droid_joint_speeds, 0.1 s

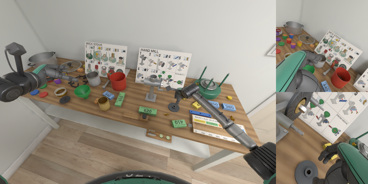R joints 25 35 -34 86 17 -64 46, 549 -267 88, -1 0 -100, 96 -26 -1, 41, tips 15 18 124, 24 75 125, 6 75 125, -10 40 67, -21 39 60. L joints -16 53 20 134 37 -56 94, 468 301 367, 58 -58 -57, -71 -70 -1, 96, tips 15 12 123, 21 -106 124, 4 -106 125, -13 -107 122, -28 -104 102. Torso joints 448. Base. Head 0 46. Camera 81 0 649, 70 0 -72, 0 -100 0

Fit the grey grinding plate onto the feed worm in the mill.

[-0.03, -0.14, -0.03, -0.39, -0.05, 0.37, -0.02, 0.57, 0.000, 0.000, 0.000, 0.000, 0.000, 0.000, 0.000, 0.000, 0.000, 0.000, 0.000, 0.000, 0.000, 0.000, 0.000, 0.00, 0.00, 0.00, 0.00, 0.00, 0.00, 0.00, 0.00, 0.000, 0.000, 0.000, 0.000, 0.000, 0.000, 0.000, 0.000, 0.000, 0.000, 0.000, 0.000, 0.000, 0.000, 0.000, 0.000, 0.000, 0.000, 0.00, 0.00, 0.00]
